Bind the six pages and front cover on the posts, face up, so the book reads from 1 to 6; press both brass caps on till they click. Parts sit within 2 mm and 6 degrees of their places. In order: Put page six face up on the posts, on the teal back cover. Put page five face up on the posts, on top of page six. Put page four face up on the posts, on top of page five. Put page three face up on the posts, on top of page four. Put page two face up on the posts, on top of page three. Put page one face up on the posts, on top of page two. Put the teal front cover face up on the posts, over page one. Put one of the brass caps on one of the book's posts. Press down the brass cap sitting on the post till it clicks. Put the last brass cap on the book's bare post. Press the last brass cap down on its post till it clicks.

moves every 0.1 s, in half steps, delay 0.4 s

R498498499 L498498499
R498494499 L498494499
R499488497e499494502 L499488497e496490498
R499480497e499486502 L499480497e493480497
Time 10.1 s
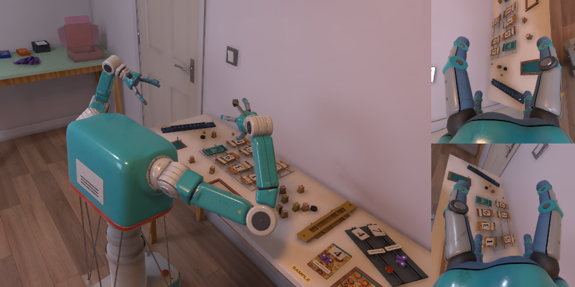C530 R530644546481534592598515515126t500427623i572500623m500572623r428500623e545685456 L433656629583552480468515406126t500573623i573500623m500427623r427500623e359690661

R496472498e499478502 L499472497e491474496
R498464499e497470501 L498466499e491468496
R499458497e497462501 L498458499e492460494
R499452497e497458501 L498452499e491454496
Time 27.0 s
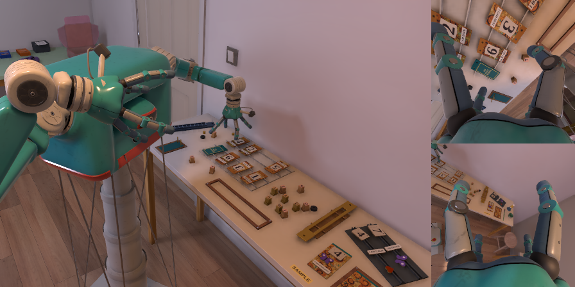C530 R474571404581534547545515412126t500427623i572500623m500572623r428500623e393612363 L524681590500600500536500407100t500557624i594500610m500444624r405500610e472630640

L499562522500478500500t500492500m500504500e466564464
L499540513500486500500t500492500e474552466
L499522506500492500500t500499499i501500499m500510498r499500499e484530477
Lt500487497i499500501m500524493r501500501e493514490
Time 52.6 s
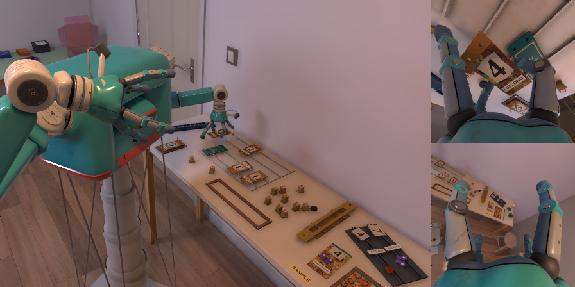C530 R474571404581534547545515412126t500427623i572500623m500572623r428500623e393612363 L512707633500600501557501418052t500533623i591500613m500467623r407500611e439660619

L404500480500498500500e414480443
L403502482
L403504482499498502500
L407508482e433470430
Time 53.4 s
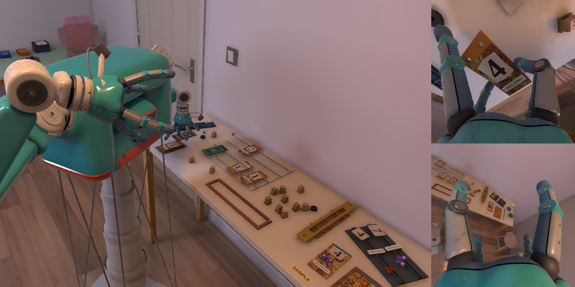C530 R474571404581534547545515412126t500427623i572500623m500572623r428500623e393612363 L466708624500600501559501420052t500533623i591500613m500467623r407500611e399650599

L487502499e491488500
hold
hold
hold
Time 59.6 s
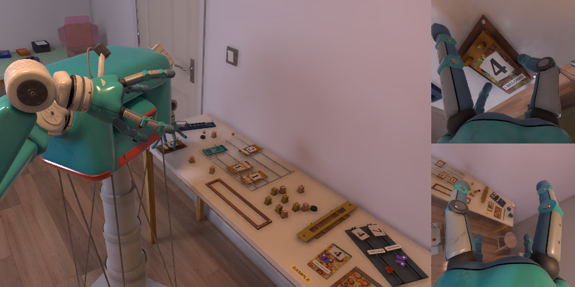C530 R474571404581534547545515412126t500427623i572500623m500572623r428500623e393612363 L453720624502600500561499421066t500540623i593500612m500461623r407500611e395652584

L551462475501554503500i502500498
L569478465501576503500i502500498
L578488459502586501500
L579494457500588500500
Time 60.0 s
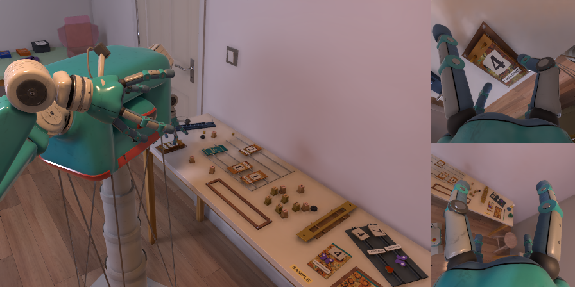C530 R474571404581534547545515412126t500427623i572500623m500572623r428500623e393612363 L455712623502600500554499416066t500540623i592500612m500461623r407500611e393650585

L578496459500586500500
L577496461500584500500
L577498461500584500500
L580498460500586500500
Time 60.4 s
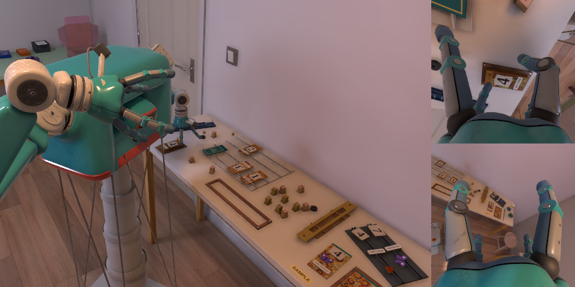C530 R474571404581534547545515412126t500427623i572500623m500572623r428500623e393612363 L470707615500600500500500400066t500540623i590500614m500461623r407500611e398651598

L580496460498584499500
L580496460498584499500
L578498459500586500500
L578498459500586500500
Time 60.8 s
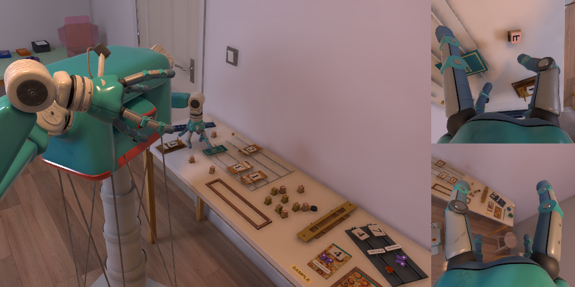C530 R474571404581534547545515412126t500427623i572500623m500572623r428500623e393612363 L485707607500600501445501417066t500540623i590500614m500461623r407500611e414653614

L577496461500584500500
L577496461500584500500
L578500459497584501500
L578506459497584501500
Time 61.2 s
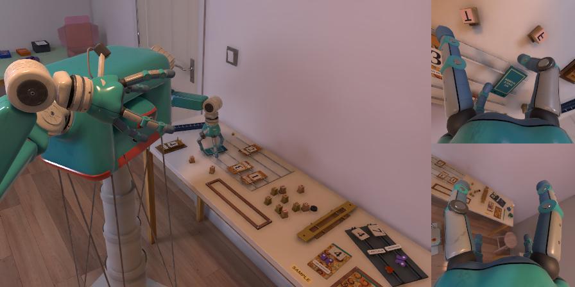C530 R474571404581534547545515412126t500427623i572500623m500572623r428500623e393612363 L505707597500600501403500476066t500540623i590500614m500461623r407500611e436653626

L575514462498582499500
L569520465501576498500
L552518473500558500500
L534514483498540499500
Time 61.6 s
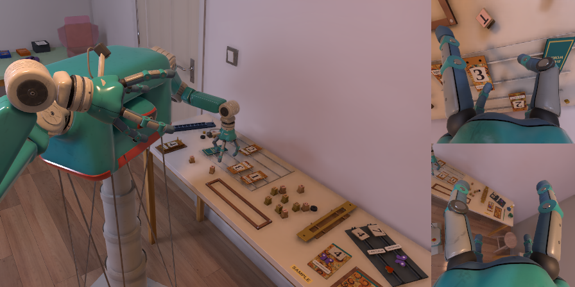C530 R474571404581534547545515412126t500427623i572500623m500572623r428500623e393612363 L520708589500600500406500533066t500540623i590500614m500461623r407500611e461651629

L517506492498520499500
hold
hold
hold
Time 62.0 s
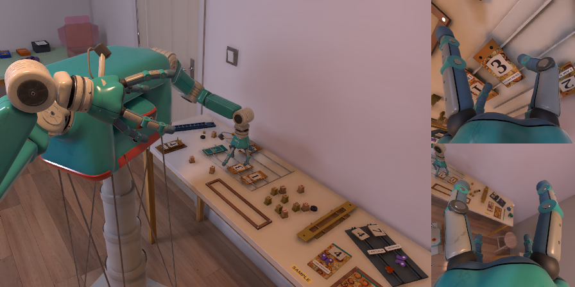C530 R474571404581534547545515412126t500427623i572500623m500572623r428500623e393612363 L536712581500600500440500580066t500540623i590500614m500461623r407500611e479649626

L498508499t500497499i506500495m500504499
L498518499t500491499i505500496m500512498r499500499
L499522502t500496499i506500495m500505499r497500497
L499524502t500500501i503500497m500499501r498500498
L498522499501500498500i502500498m500495501r498500498
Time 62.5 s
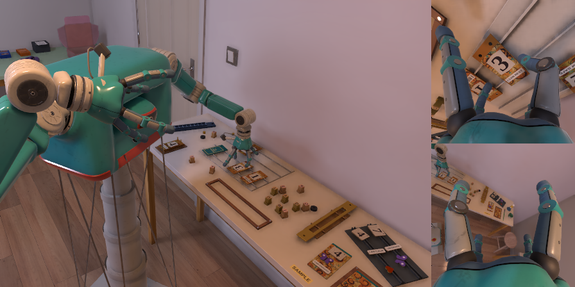C530 R474571404581534547545515412126t500427623i572500623m500572623r428500623e393612363 L537713580500600500444500583066t500540623i590500614m500461623r407500611e481649625

L500518500t500503501
L500508500t500501500r498500498
Lr495500496
hold
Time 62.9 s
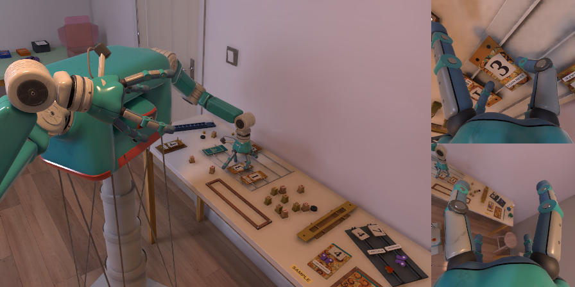C530 R474571404581534547545515412126t500427623i572500623m500572623r428500623e393612363 L537718580500600500444500583055t500535623i595500610m500467622r407500612e481651623

hold
Lt500495500m500505500
hold
Lt500495500
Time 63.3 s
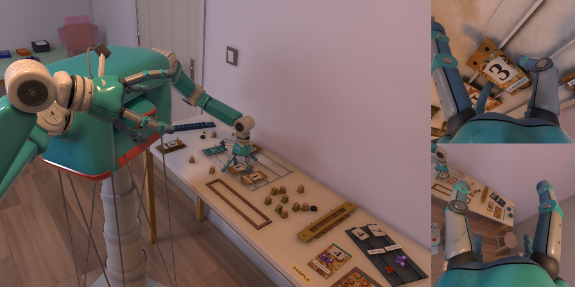C530 R474571404581534547545515412126t500427623i572500623m500572623r428500623e393612363 L537721580501600500444500583061t500537623i596500609m500463623r408500613e480652623

hold
Lt500498499i498500502m500503499r501500501
Lt500497499i497500503m500504499
Li496500503r502500501
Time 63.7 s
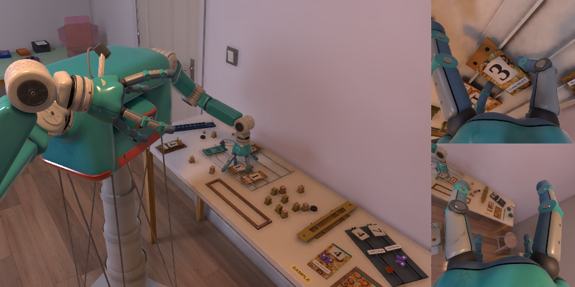C530 R474571404581534547545515412126t500427623i572500623m500572623r428500623e393612363 L537721580501600500444500583058t500535623i596500609m500464623r405500609e480652623

Li498500501r502500501
Lr501500501
Li499500501r502500502
hold
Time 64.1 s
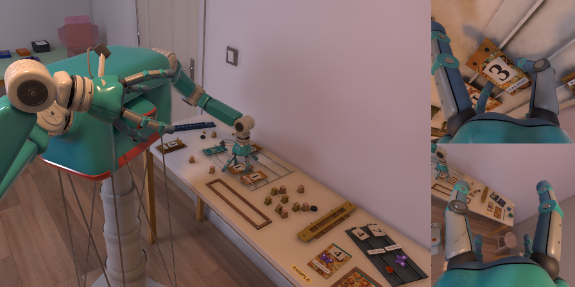C530 R474571404581534547545515412126t500427623i572500623m500572623r428500623e393612363 L537721580501600500444500583053t500533623i595500609m500467623r405500610e480652623

L499490502r502500501
L499474502r499500499
L496458500500496500500i499500501r499500499
L492446503500492500500r501500500
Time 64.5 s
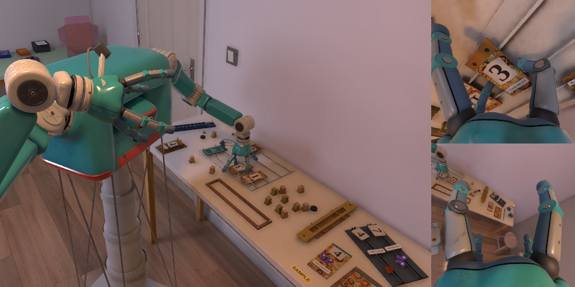C530 R474571404581534547545515412126t500427623i572500623m500572623r428500623e393612363 L537721580501600500444500583052t500533623i593500611m500467623r406500611e480652623

L475450511499474502500
L447464524499446502500i501500499
L428480533500428500500e420508521
L424488536500422500500e408514513
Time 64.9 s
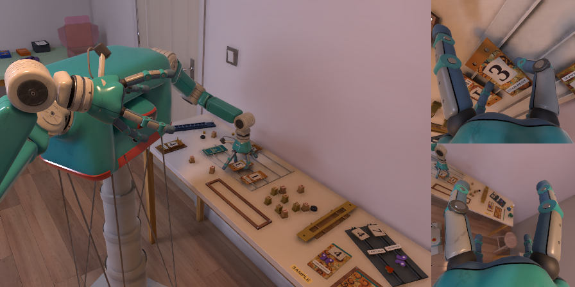C530 R474571404581534547545515412126t500427623i572500623m500572623r428500623e393612363 L537716580501600500443500582052t500533623i592500613m500467623r408500612e480650624

L424494536500420500500e404514507
L424498536502420501500i499500501r499500500e403512500
L422498537502420501500e399510491
L423498538500420500500
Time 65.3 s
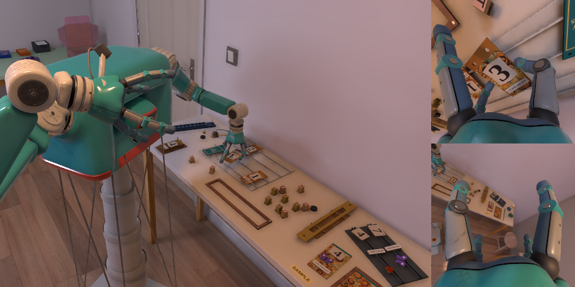C530 R474571404581534547545515412126t500427623i572500623m500572623r428500623e393612363 L527708585500600500418500557052t500533623i592500613m500467623r410500613e470649629

L422500537500420500500i501500499r501500501
L424500536500422500500
L424500536500422500500
L422500535501420503500i500500499
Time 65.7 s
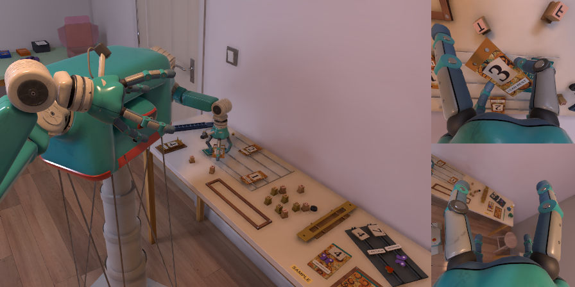C530 R474571404581534547545515412126t500427623i572500623m500572623r428500623e393612363 L510707593500600500400500499052t500533623i592500612m500467623r408500612e448651629

L422498535501420503500i499500501
L424498536500420500500
L424498536500420500500
L424498536502422501500
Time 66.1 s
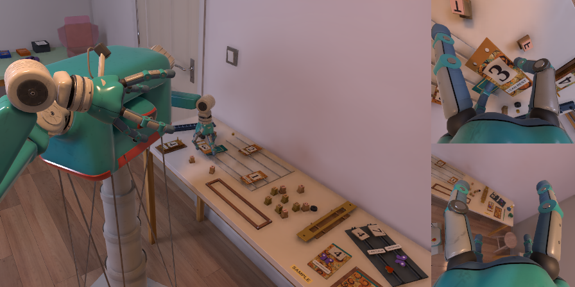C530 R474571404581534547545515412126t500427623i572500623m500572623r428500623e393612363 L496707600500600500415500448052t500532623i592500612m500467623r409500613e424652622

L426500537502422501500i501500499
L426504537500420500500
L427506535500422500500e465506413
L430510532502426501500t500498500i500500499e480516409
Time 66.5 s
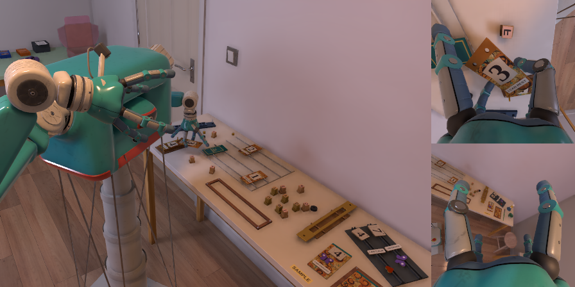C530 R474571404581534547545515412126t500427623i572500623m500572623r428500623e393612363 L476707609500600499469499405052t500532623i592500612m500467623r409500613e405650609

L442510526502440501500i499500501e488506440
L460508519500458500500e485488480
L477504512500476500500e488484501
L490500507501490503500
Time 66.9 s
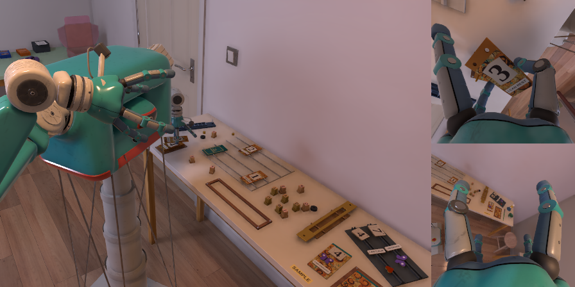C530 R474571404581534547545515412126t500427623i572500623m500572623r428500623e393612363 L460708617500600500529500404052t500532623i593500612m500467623r409500613e393648591

Li501500499
hold
hold
hold
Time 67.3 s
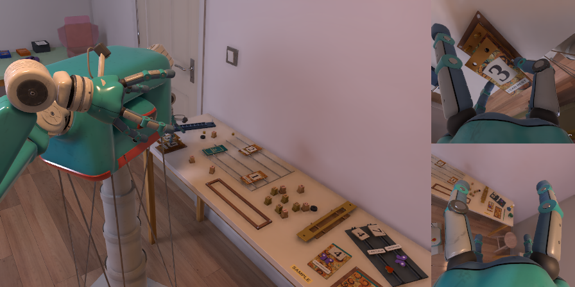C530 R474570404581534547545515412126t500427623i572500623m500572623r428500623e393612363 L450710622500600500560500420052t500533623i592500612m500467623r409500613e390647584

L508502506499500497500
L518504513e519520507
L523506517498502499500e525526507
L520508514e523524506
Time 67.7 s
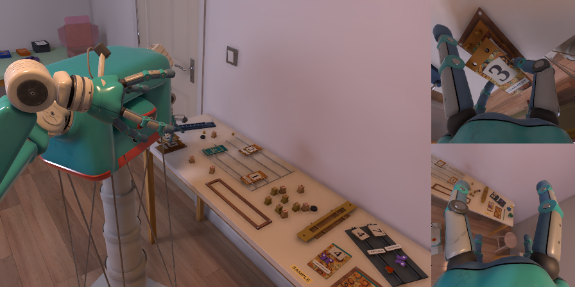C530 R474571404581534547545515412126t500427623i572500623m500572623r428500623e393612363 L450710622499600500560501420052t500533623i591500613m500467623r409500613e390647584

L511508509
L505510504
L502510501
L500510500
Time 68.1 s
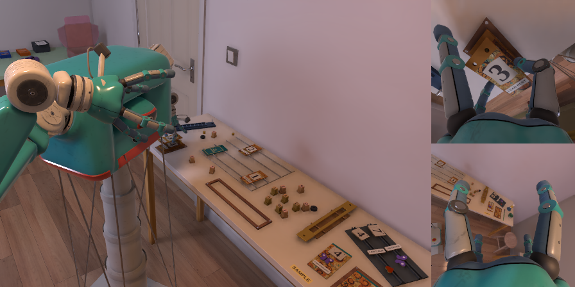C530 R474570404581534547545515412126t500427623i572500623m500572623r428500623e393612363 L454712625500600499560500420052t500533623i591500613m500467623r409500613e394651586

L500512500
L500514500
L500516500
L498516499
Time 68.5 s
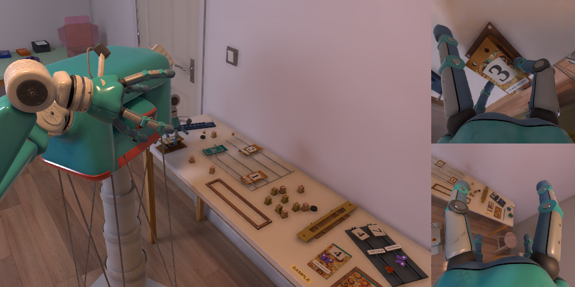C530 R474571404581534547545515412126t500427623i572500623m500572623r428500623e393612363 L455714625500600499560500420052t500533623i591500613m500467623r409500613e396653586

L498508499
L500502500
hold
hold
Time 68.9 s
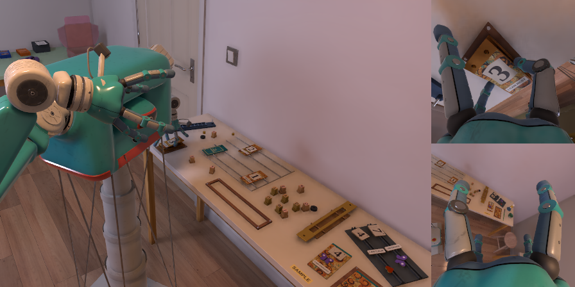C530 R474571404581534547545515412126t500427623i572500623m500572623r428500623e393612363 L455718625500600499560500420052t500533623i591500613m500467623r409500613e397654586

Li502500499m500502500
Lt500499500i501500500m500501500
Lt500501500m500499500
Lt500503500m500498500
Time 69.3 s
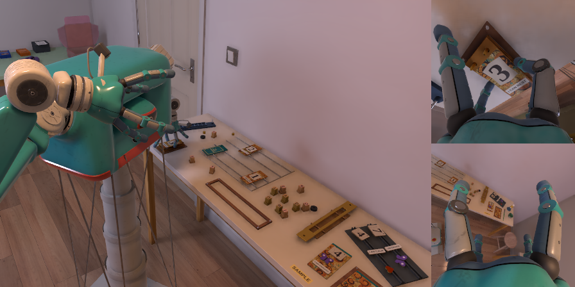C530 R474571404581534547545515412126t500427623i572500623m500572623r428500623e393612363 L455719625500600499560500420052t500533623i591500613m500467623r409500613e397654585

Lt500504500m500496500
Lt500505500m500495500
Lt500505500i503500497r497500498
Li504500496m500497500r496500497
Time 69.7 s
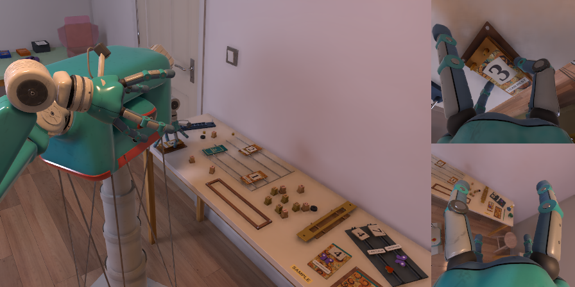C530 R474571404581534547545515412126t500427623i572500623m500572623r428500623e393612363 L455719625500600499560500420054t500533624i591500613m500466623r409500613e397654585

Li503500497m500498500r496500496
hold
L500494500i502500498r498500498
L500480500r498500498
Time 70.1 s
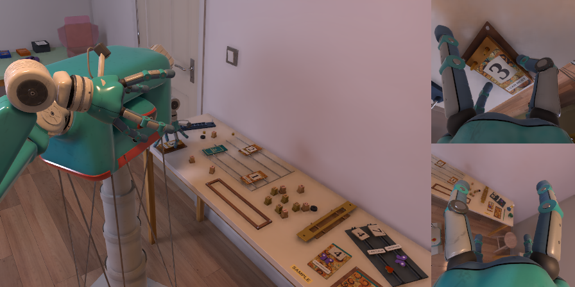C530 R474571404581534547545515412126t500427623i572500623m500572623r428500623e393612363 L455719625500600499560500420064t500539623i591500613m500462623r408500612e397654585

L502464501r498500498
L516456499i504500497r498500498
L537454497
L566464495501500498500r496500496
L588478494501498498500i503500497
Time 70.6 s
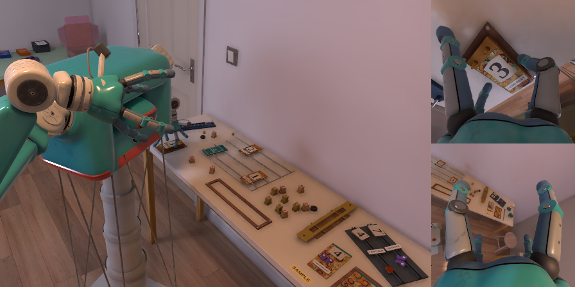C530 R474571404581534547545515412126t500427623i572500623m500572623r428500623e393612363 L455717625500600499560500420066t500540623i589500614m500460623r407500611e397654585

L600488493i503500497
L602494494i503500497
L602496494500498500500i504500496
L602496494e593528538
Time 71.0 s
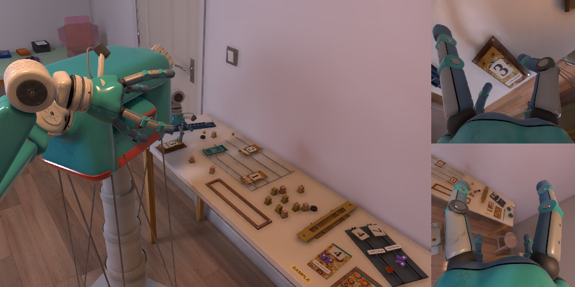C530 R474571404581534547545515412126t500427623i572500623m500572623r428500623e393612363 L460709625500600499560500420066t500540623i592500613m500460623r408500612e400655591

L600496493e585510554
L602496494500498500500e582494566
L600496493e588496547
L600496493e596504522
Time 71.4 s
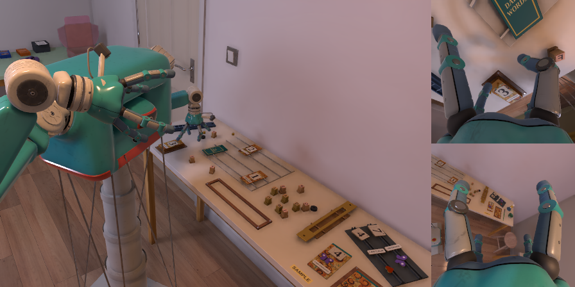C530 R474571404581534547545515412126t500427623i572500623m500572623r428500623e393612363 L485707623501600500561499421066t500540623i592500612m500460623r408500612e418665600

L600496493500498500500
L600498493
L602502494
L599506495501498498500
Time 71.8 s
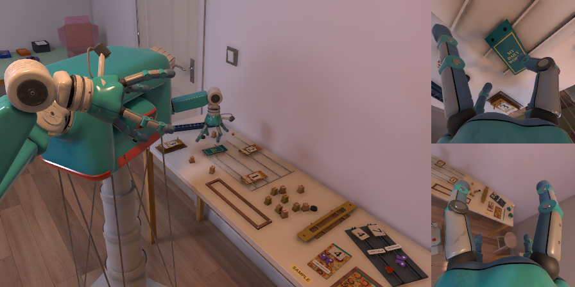C530 R474570404581534547545515412126t500427623i572500623m500572623r428500623e393612363 L508707622500600500562500421066t500540623i592500612m500460623r408500612e438665611

L593514494
L582520494
L561518497
L538512498
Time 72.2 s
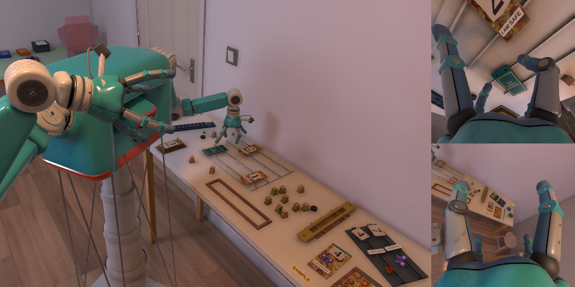C530 R474571404581534547545515412126t500427623i572500623m500572623r428500623e393612363 L531707620500600500562500422066t500540623i592500612m500460623r408500612e461666612

L516506499
hold
hold
hold
